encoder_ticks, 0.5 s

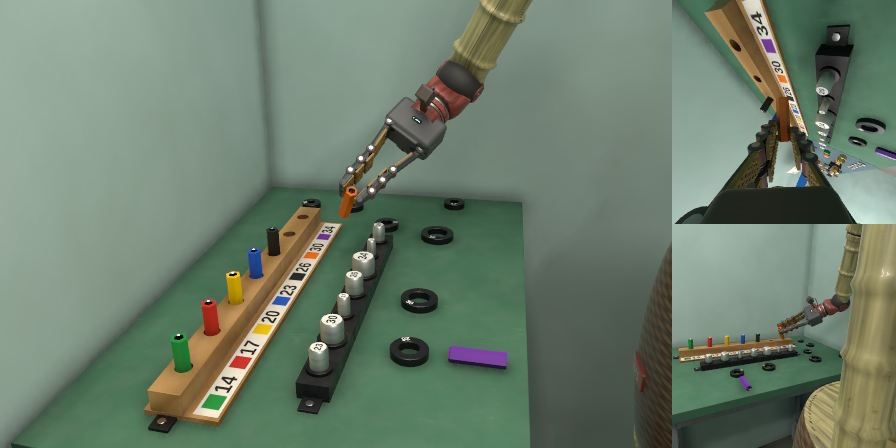R joints 34 23 32 93 75 64 1, 631 -110 927, 51 70 -49, -83 26 -49, 20. Torso joints 165. Camera 419 789 1268, 24 -88 -40, -97 -25 -3
2432,2309,2414,3109,2906,2778,2058,20,165

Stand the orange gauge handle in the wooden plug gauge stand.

2421,2337,2425,3108,3087,2799,2156,14,165
